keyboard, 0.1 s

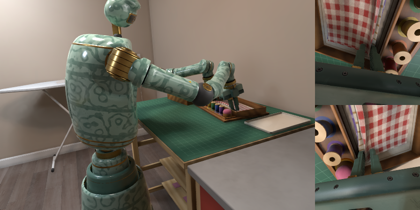R 364 346 1062, 23 97 3, 94 -24 24, 14. L 313 347 1275, 23 97 5, -94 24 -23, 14. Base. Camera 1164, -2 26 96, 100 8 0

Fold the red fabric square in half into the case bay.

R> d1 r2 L> r2
